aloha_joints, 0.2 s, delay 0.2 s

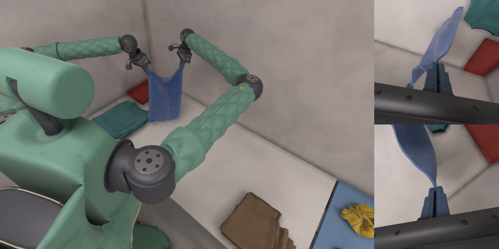R joints 89 28 -85 80 97 -86 -76, 910 -57 428, -3 20 -98, 79 61 10, 3. L joints 90 45 -84 115 82 -76 -132, 758 93 465, 28 -25 -93, 40 91 -13, 2. Torso joints 862. Base. Camera -163 -420 1124, 65 20 -73, 29 -96 0
[1.571, 0.785, -1.463, 2.002, 1.428, -1.327, -2.296, 0.02, 1.556, 0.496, -1.488, 1.402, 1.685, -1.496, -1.334, 0.03, 0.862, 0.000, 0.000, 0.000]

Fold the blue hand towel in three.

[1.541, 0.827, -1.456, 2.025, 1.400, -1.268, -2.344, 0.00, 1.621, 0.430, -1.542, 1.369, 1.617, -1.603, -1.407, 0.04, 0.862, 0.000, 0.000, 0.000]
